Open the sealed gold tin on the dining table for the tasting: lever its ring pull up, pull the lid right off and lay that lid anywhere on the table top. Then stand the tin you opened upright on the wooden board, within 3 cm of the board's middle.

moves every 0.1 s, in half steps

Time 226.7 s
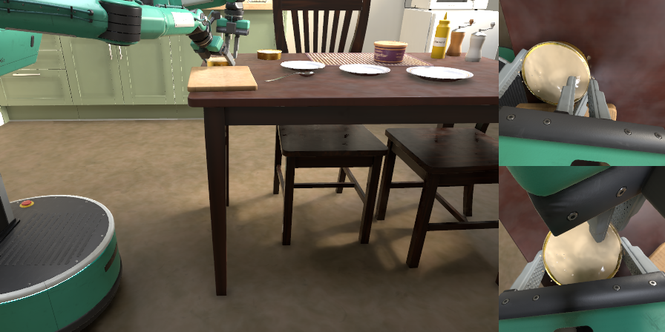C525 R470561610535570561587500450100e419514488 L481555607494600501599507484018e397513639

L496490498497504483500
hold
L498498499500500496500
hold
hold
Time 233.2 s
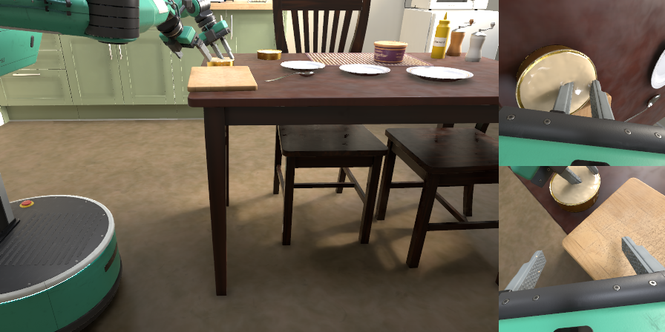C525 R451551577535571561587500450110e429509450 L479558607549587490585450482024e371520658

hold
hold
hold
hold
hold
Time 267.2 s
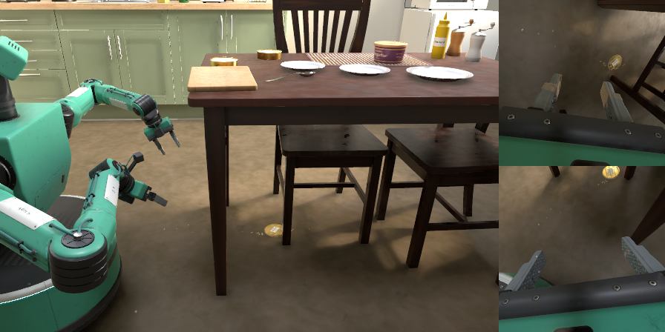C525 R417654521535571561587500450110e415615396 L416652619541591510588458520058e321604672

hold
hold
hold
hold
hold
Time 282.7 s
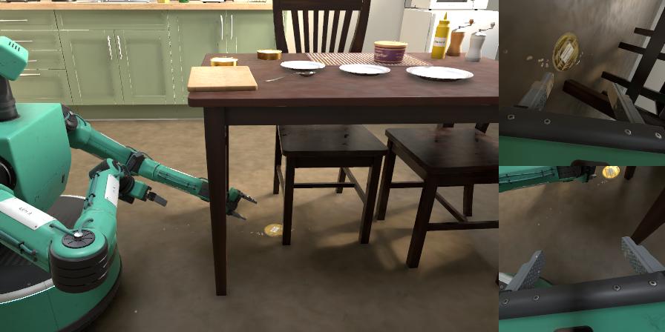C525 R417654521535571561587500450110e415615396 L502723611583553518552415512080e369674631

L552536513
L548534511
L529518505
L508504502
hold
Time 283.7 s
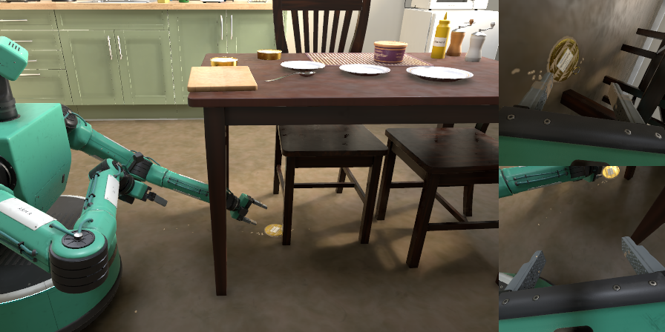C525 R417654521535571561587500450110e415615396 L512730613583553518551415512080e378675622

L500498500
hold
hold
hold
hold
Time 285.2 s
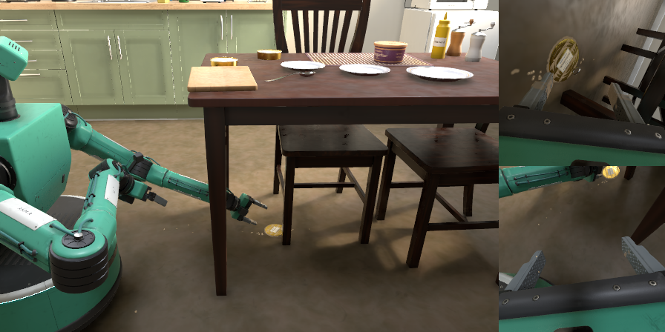C525 R417654521535571561587500450110e415615396 L512730613583553518551415512080e378675622

hold
hold
L525512504
L552528508
L556530508
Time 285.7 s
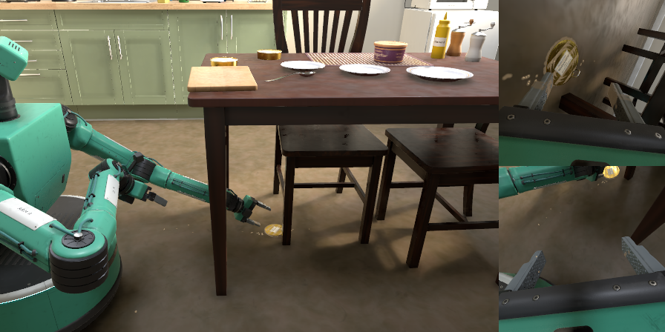C525 R417654521535571561587500450110e415615396 L517733614583553518551415512080e384674616

L550524512
L540520509
L530516506
L519512507
L509508505
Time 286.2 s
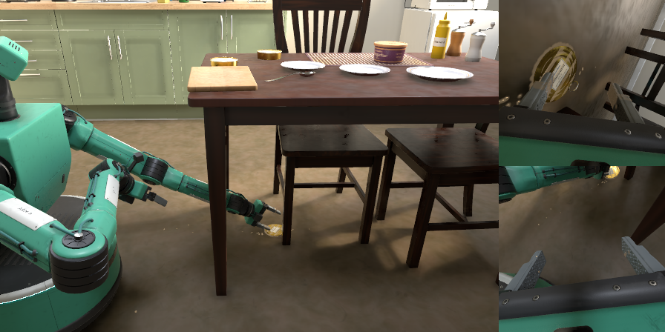C525 R417654521535571561587500450110e415615396 L528739617583553518551415512080e400667599

L503506504503498499500
R500500500 L498510499502498501500
L493512496
hold
L493508496
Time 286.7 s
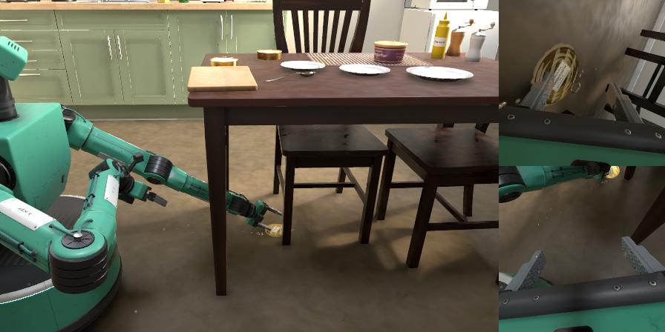C525 R417654521535571561587500450110e415616396 L528740617583553519551415511078e406662591

hold
hold
hold
hold
hold
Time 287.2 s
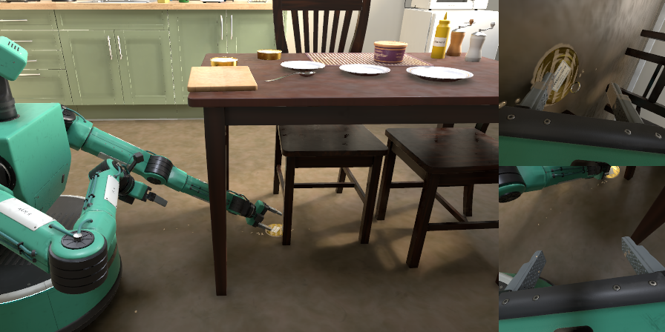C525 R417654521535571561587500450110e415616396 L529740617583553519552415511078e406662591

hold
hold
hold
hold
L492508498
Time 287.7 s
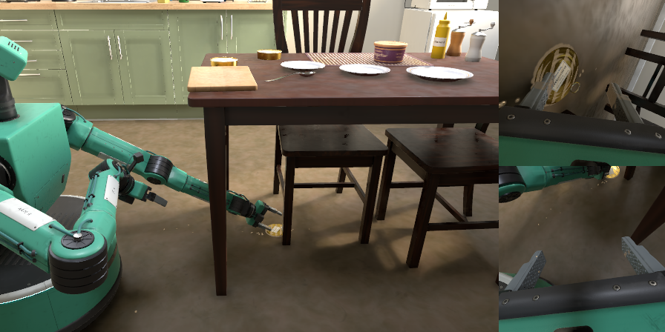C525 R417654521535571561587500450110e415616396 L529740617583553519552415511078e406662591

hold
hold
hold
hold
hold
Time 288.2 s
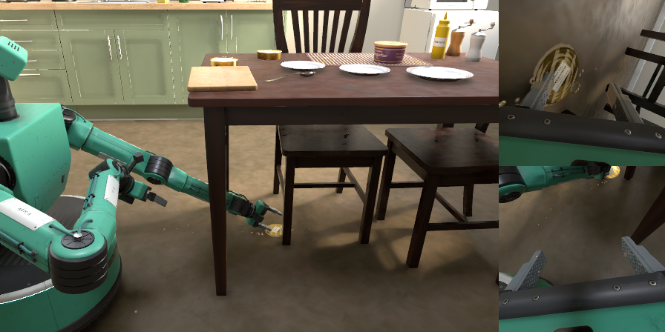C525 R417654521535571561587500450110e415616396 L529740617583553519551415511078e406662591

hold
hold
hold
hold
hold
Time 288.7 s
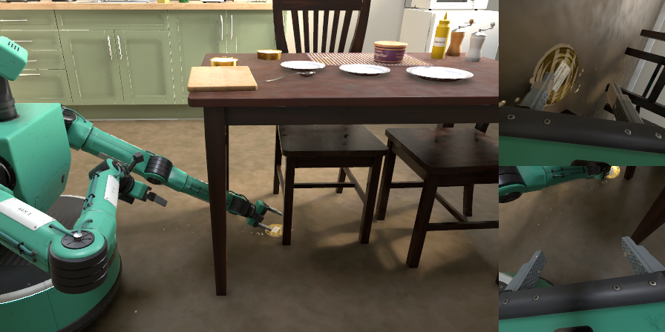C525 R417654521535571561587500450110e415616396 L529740617583553519551415511078e406662591

hold
hold
hold
hold
hold
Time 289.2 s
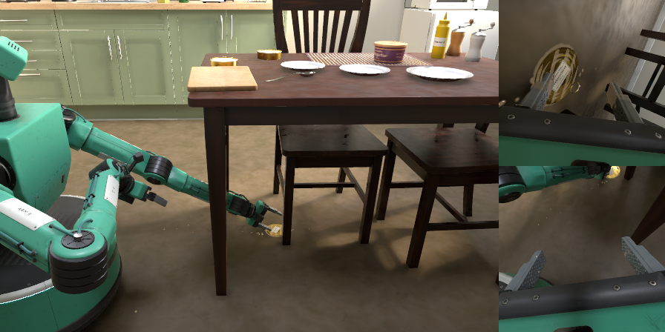C525 R417654521535571561587500450110e415616396 L529740617583553519551415511078e406662591

hold
hold
L489506504
L483508498e460538538
L477510497
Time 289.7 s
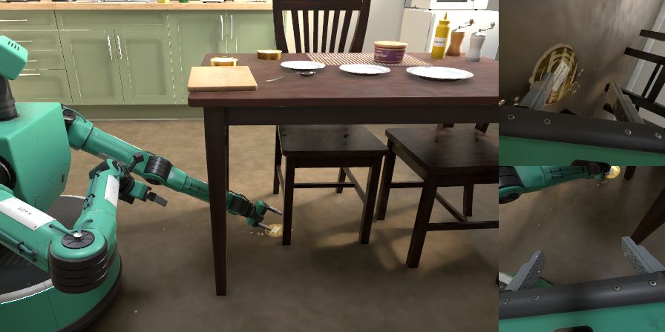C525 R417654521535571561587500450110e415616396 L528740617583552519551415512078e402665595

L471510495499500502500
L470510494
L470512494
L469510495
L467510494
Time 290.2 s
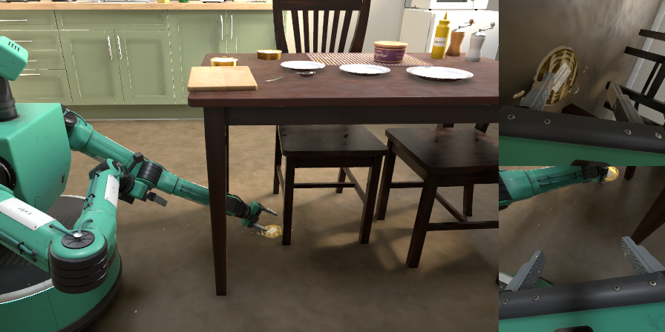C525 R417654521535571561587500450110e415616396 L522740615584551519550414512078e391674604

L467510494
L470510494
L477510497
L487510500
hold
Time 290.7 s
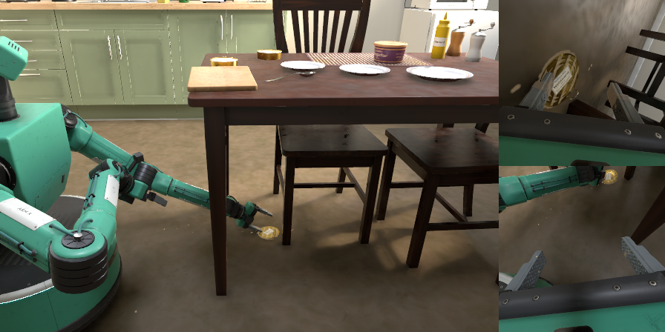C525 R417654521535571561587500450110e415616396 L518740614584552519550414512078e385677608

hold
hold
hold
hold
hold
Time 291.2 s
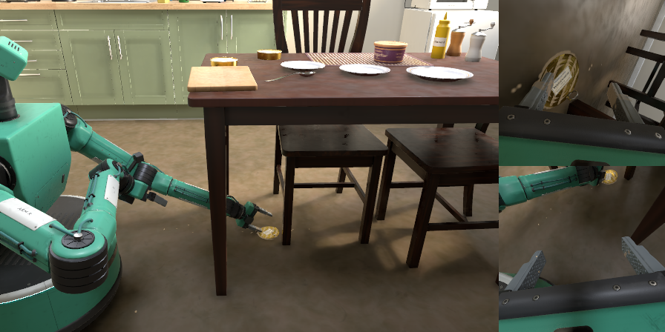C525 R417654521535571561587500450110e415616396 L518740614583552519551415512078e385677608

hold
hold
hold
hold
hold
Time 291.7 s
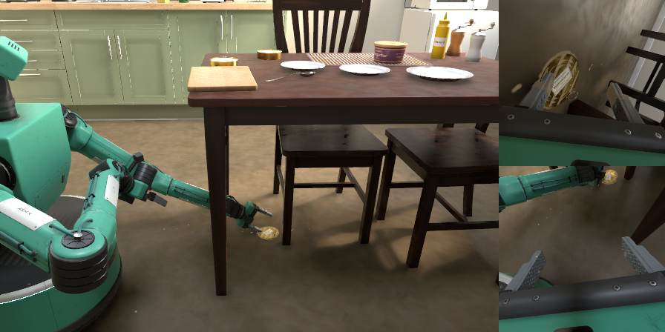C525 R417654521535571561587500450110e415616396 L517740614583552519551415512078e385677609

hold
hold
hold
hold
hold
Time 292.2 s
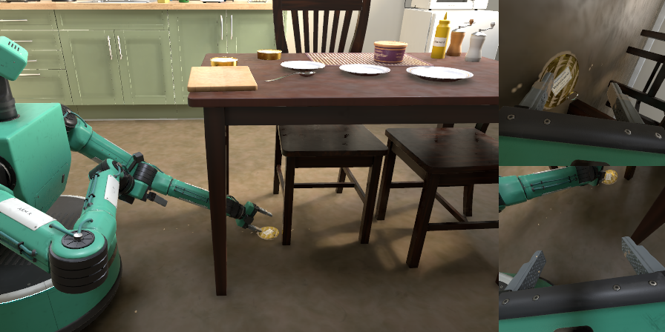C525 R417654521535571561587500450110e415616396 L517740614583552519551415512078e385677609

hold
hold
hold
hold
hold
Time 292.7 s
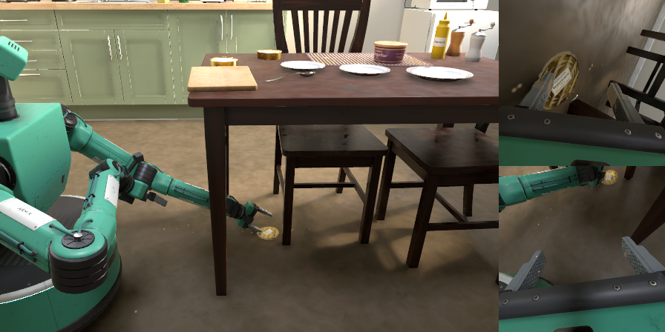C525 R417654521535571561587500450110e415616396 L517740614583552519551415512078e385677609

hold
hold
hold
hold
hold
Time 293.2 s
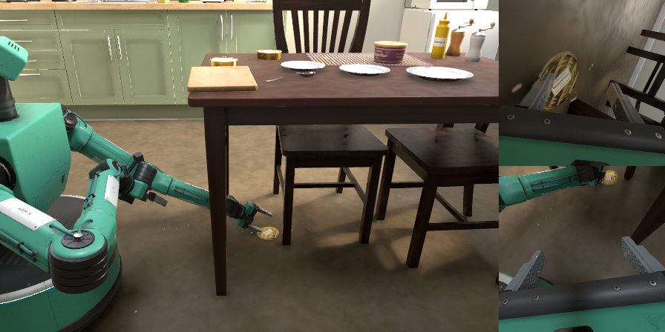C525 R417654521535571561587500450110e415616396 L517740614583552519551415512078e385677609

hold
hold
hold
hold
hold
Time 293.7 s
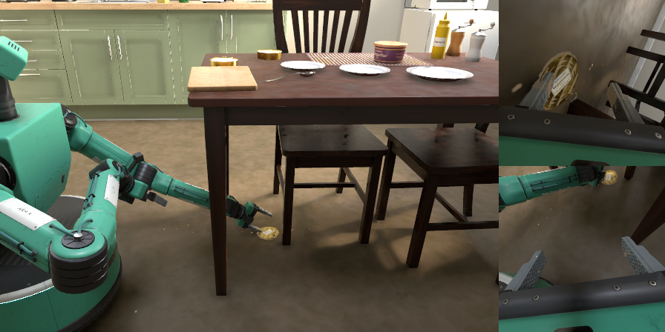C525 R417654521535571561587500450110e415616396 L517740614583552519551415512078e385677609

hold
hold
hold
hold
hold
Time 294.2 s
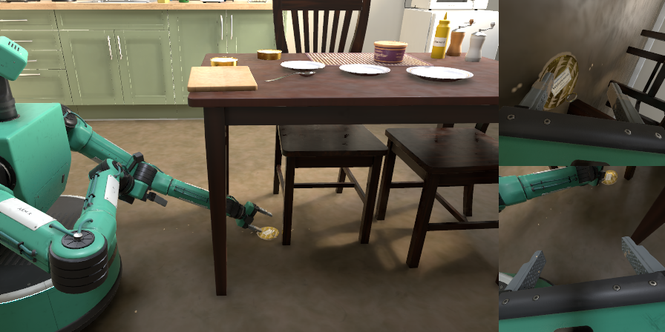C525 R417654521535571561587500450110e415616396 L517740614583552519551415512078e385677609

hold
hold
hold
hold
hold
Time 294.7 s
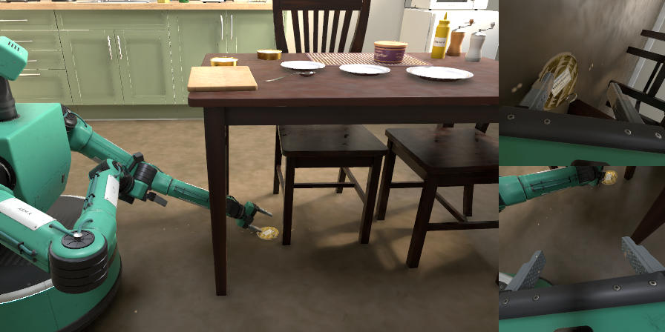C525 R417654521535571561587500450110e415616396 L517740614583552519551415512078e385677609

hold
hold
hold
hold
hold
